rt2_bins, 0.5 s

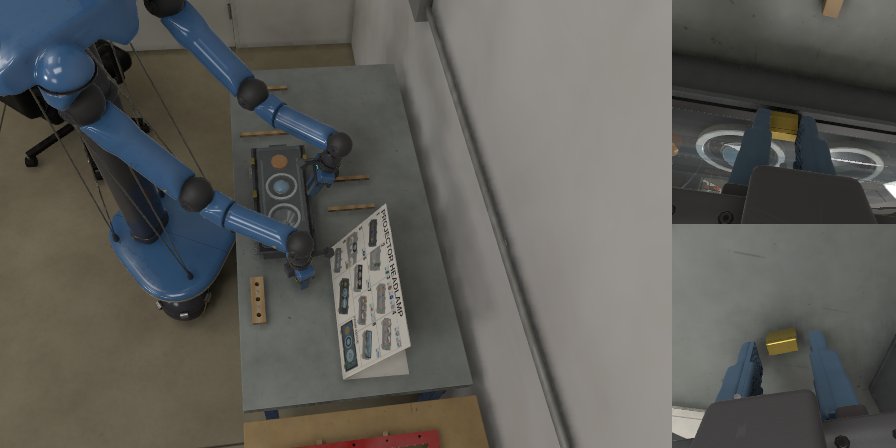R 679 -264 31, 0 0 -100, -73 69 0, 40. L 613 19 105, -31 -16 -94, 44 -90 1, 23. Base. Camera 934 -941 1587, -12 50 -86, 95 32 6

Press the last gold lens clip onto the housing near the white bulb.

0 128 128 128 128 128 128 255 128 128 128 127 128 128 255 128 128 128
